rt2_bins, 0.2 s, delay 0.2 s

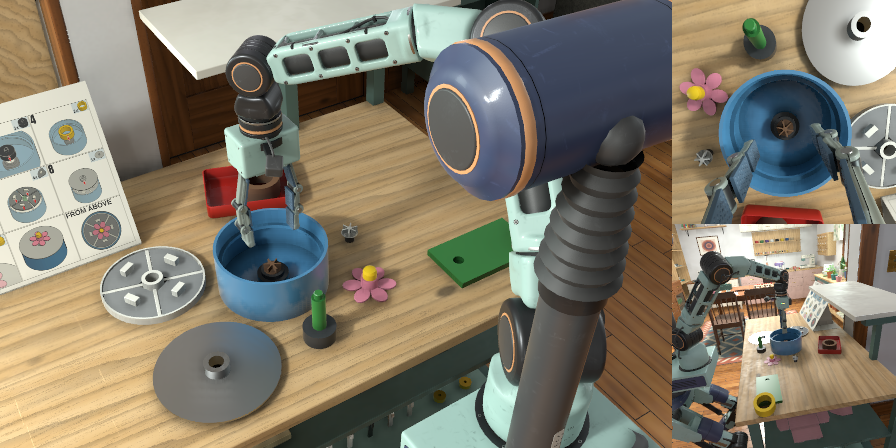R 497 141 132, -3 1 -100, 0 100 1, 68. Camera -370 543 932, 65 -40 -64, -53 -85 -1

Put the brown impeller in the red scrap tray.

0 128 128 128 128 128 128 130
